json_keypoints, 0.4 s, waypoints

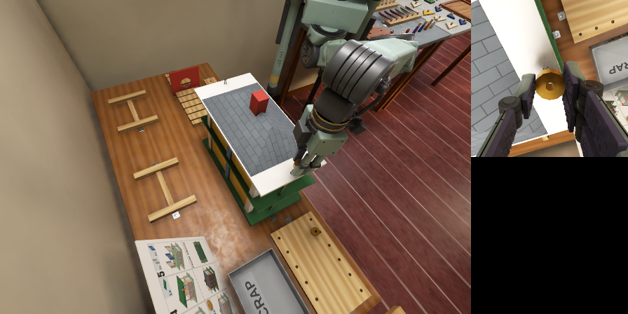R 812 -47 336, 0 0 -100, 94 35 0, 27. Base. Camera 1119 -164 771, -54 -7 -84, -23 97 7
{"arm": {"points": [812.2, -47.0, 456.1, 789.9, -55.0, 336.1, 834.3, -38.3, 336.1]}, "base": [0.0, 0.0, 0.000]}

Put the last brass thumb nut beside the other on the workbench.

{"arm": {"points": [839.7, -5.5, 457.2, 818.7, -7.3, 337.2, 860.3, -3.4, 337.1]}, "base": [0.2, 0.0, 0.000]}
